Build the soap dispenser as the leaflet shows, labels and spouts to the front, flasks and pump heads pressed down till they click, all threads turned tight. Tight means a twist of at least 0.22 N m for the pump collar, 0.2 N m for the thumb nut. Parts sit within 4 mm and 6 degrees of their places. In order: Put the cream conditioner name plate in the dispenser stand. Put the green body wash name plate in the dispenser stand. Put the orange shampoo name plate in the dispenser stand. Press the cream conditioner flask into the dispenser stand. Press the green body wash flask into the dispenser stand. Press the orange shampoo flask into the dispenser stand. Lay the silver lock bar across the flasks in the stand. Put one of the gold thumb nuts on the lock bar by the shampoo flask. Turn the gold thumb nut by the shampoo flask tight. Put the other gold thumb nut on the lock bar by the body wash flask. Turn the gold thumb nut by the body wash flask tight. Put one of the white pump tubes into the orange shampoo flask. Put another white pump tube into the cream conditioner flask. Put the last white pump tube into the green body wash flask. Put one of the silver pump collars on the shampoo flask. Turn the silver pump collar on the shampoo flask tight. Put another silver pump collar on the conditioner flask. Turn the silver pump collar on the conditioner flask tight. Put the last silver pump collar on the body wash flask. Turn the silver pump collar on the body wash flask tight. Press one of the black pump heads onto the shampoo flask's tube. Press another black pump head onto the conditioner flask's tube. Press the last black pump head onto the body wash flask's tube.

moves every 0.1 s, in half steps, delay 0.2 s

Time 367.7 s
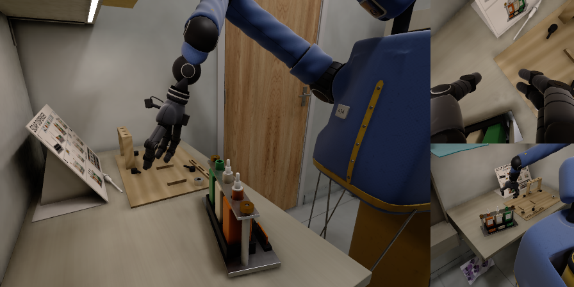C518 R452566414467594493528516595069t500448677i515539678m485538678e503435514

R413538553485534485500t500512500i500487500m500487500
R413538553487534484500t500512500i500488500m500488500e476562540
R409534551488534486500t500513500i500494500m500494500e470578541
R407532550488532486500t500513500i500495500m500496500e468586538
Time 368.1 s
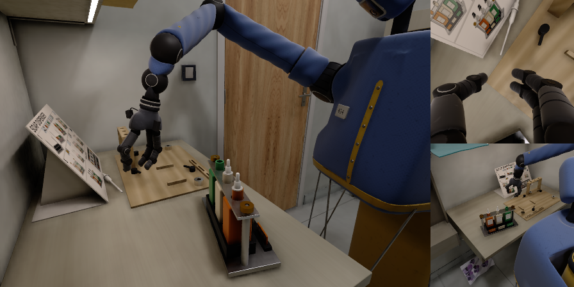C518 R433576426477597490554521582040t500462677i515525679m485524678e497449525

R403532552490532485500t500513500e470578521
R410528544492528489500t500504498i500494498m500495498e475558500
R432522530494520494500t500501500i500499500m500499500
R457518516498514496500t500505499i500497499m500497499
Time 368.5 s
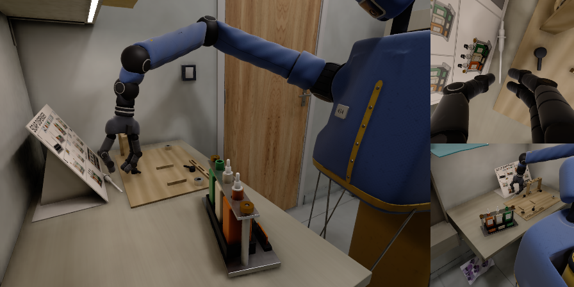C518 R412583437486598487574519565021t500476677i515519678m485520678e491464530

R481514508t500514496i500492497m500492497
R496510500t500501500i500501500m500501500
R502504499499500503500t500498501m500503501
hold
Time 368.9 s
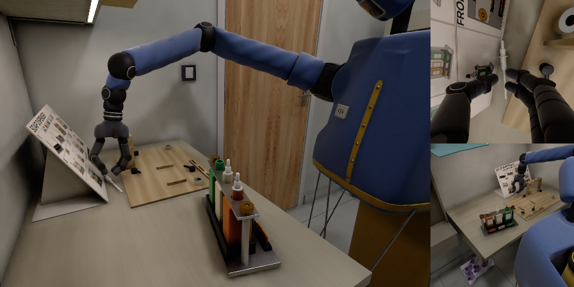C518 R406587440487598487578518560008t500484674i515514676m485514676e489468528

R502496499500500500500
hold
hold
R504498498
